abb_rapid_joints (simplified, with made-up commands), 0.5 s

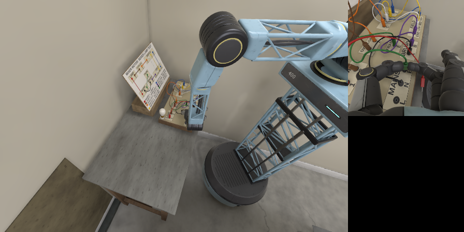R joints 7 82 -4 104 -80 48 -86, 466 -299 886, -30 -74 -60, -93 36 3, 6, tips 0 -17 157, 30 97 176, 0 12 160, -30 95 176. Torso joints 850. Base. Camera 820 333 1732, -20 -58 -79, -96 26 6
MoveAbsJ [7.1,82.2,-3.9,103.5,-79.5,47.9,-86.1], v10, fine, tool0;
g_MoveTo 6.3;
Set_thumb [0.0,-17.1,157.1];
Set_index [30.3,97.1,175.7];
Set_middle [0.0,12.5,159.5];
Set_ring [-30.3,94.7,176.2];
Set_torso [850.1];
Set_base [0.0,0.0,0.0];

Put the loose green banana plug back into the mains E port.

MoveAbsJ [7.0,83.3,-4.0,102.6,-79.6,47.7,-85.9], v20, fine, tool0;
g_MoveTo 0.0;
Set_thumb [0.0,-10.1,153.9];
Set_index [30.3,94.0,175.9];
Set_middle [0.0,-0.6,152.8];
